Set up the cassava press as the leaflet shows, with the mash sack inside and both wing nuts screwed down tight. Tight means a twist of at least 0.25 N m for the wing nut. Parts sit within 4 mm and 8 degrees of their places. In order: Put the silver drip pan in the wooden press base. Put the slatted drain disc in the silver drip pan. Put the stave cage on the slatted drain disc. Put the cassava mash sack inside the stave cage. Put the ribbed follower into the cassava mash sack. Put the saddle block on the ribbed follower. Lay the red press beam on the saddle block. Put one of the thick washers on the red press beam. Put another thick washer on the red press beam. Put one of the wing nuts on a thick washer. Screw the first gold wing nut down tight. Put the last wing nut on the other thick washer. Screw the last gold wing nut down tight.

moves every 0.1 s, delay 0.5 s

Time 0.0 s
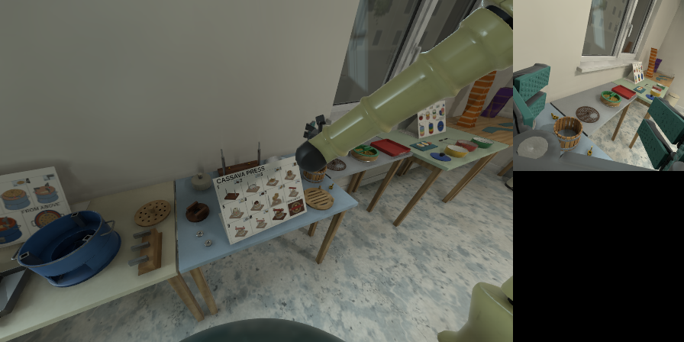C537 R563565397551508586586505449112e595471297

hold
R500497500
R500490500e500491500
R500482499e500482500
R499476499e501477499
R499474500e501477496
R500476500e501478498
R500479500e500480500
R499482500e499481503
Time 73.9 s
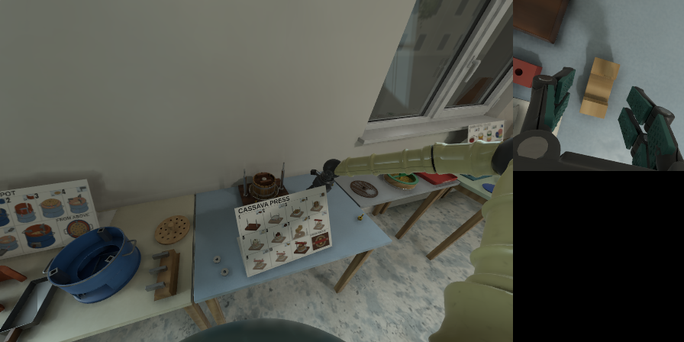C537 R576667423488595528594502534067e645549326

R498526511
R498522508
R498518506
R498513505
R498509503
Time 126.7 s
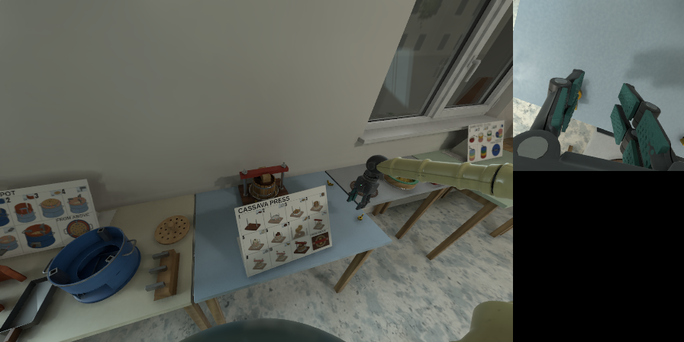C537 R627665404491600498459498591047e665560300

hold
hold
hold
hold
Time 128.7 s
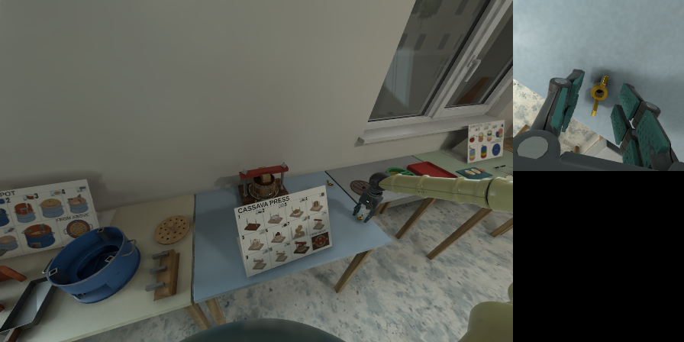C537 R638685401498600501438498579047e665565301

hold
hold
hold
R500500500
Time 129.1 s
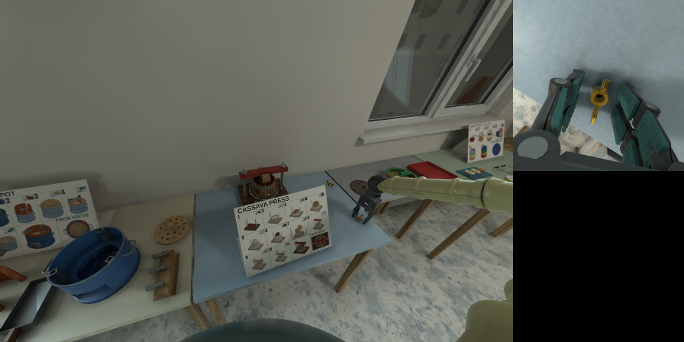C537 R637688401499600501438498579047e664566303

R501501500
hold
hold
hold
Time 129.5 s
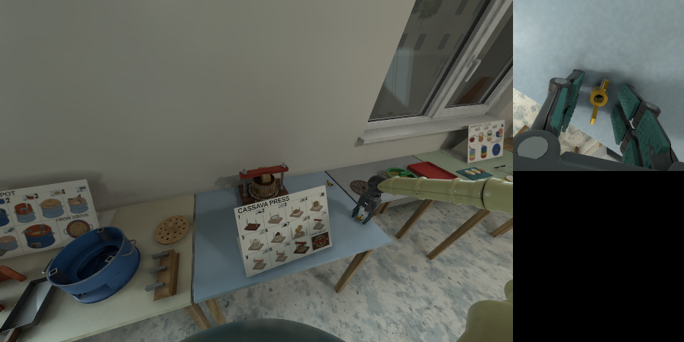C537 R638688401499600501438498579047e664566302

hold
R498498500500500500460
R499499500500500500460
R499499500500500500460
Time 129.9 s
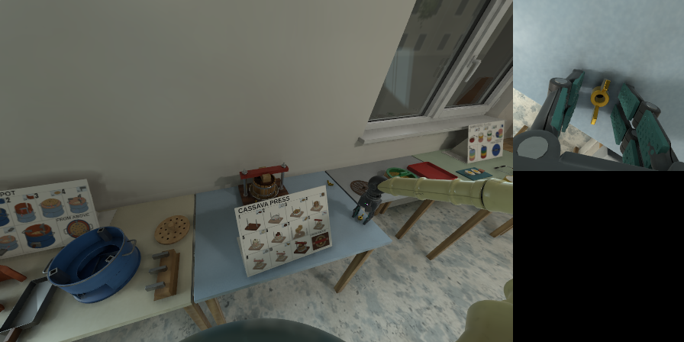C537 R639688401499600501438498579047e665566303

R499499499500500500467
hold
hold
R500495500
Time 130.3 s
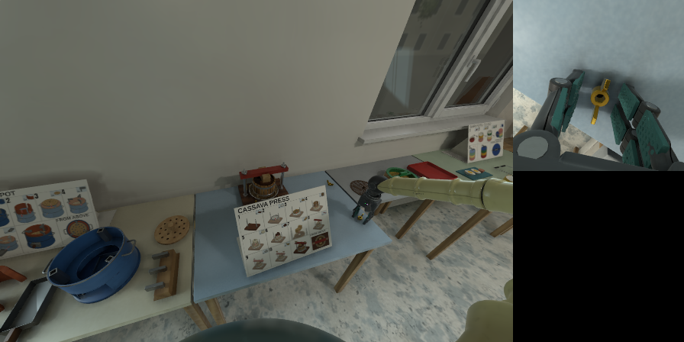C537 R638688401498600501438498579042e664566303

R500489500
R500481500
R500476500
R499473500
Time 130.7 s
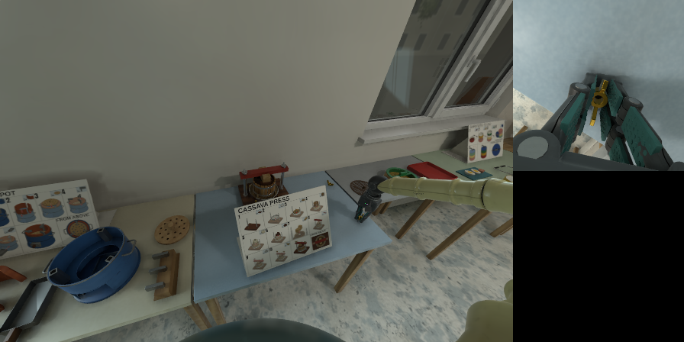C537 R638688401498600501438498579017e665566303

R499474500
R499481500
R499491500
hold
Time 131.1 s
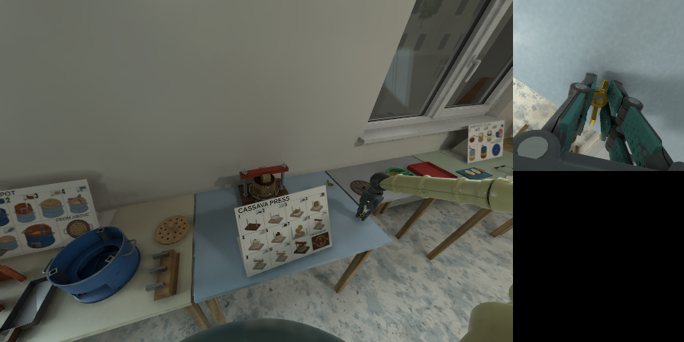C537 R639682401498600501438498579017e666565300

hold
hold
R483492508
R466486516
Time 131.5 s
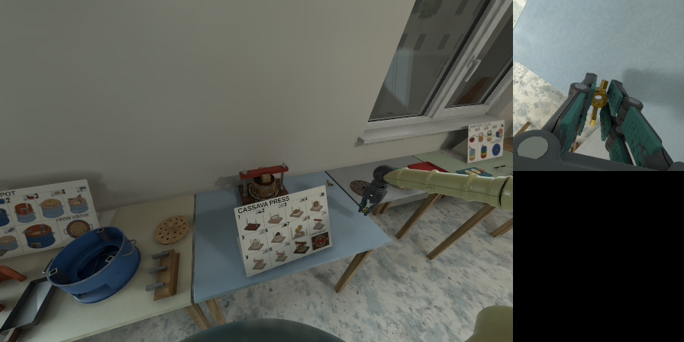C537 R638673401498600501438498579017e667564296

R456480521500501499500
R453476522
R452472521
R453472520
